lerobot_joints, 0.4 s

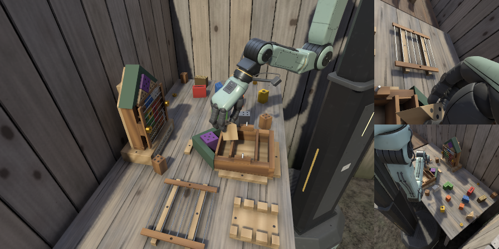R joints -98 -1 115 -5 -76 -5, 13 476 169, 12 2 -99, -18 98 0, 25, tips 20 33 148, 31 77 150, 8 77 149, -13 52 68. Torso joints 831. Base. Camera -517 805 637, 76 -26 -59, -39 -92 -10
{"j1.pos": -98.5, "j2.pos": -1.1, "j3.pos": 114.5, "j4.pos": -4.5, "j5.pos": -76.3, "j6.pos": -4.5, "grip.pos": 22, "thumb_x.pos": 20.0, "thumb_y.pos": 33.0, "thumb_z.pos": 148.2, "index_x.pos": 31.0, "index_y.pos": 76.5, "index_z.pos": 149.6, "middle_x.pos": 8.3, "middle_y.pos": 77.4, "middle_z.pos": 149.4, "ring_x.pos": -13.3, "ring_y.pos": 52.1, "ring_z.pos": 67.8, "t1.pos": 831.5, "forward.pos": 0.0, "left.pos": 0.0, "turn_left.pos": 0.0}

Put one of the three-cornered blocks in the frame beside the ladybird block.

{"j1.pos": -107.0, "j2.pos": 5.9, "j3.pos": 104.7, "j4.pos": -28.2, "j5.pos": -83.5, "j6.pos": 24.8, "grip.pos": 9, "thumb_x.pos": 21.7, "thumb_y.pos": 53.8, "thumb_z.pos": 142.3, "index_x.pos": 29.0, "index_y.pos": 65.9, "index_z.pos": 146.5, "middle_x.pos": 7.9, "middle_y.pos": 67.8, "middle_z.pos": 145.5, "ring_x.pos": -13.3, "ring_y.pos": 52.1, "ring_z.pos": 67.8, "t1.pos": 831.5, "forward.pos": 0.0, "left.pos": 0.0, "turn_left.pos": 0.0}
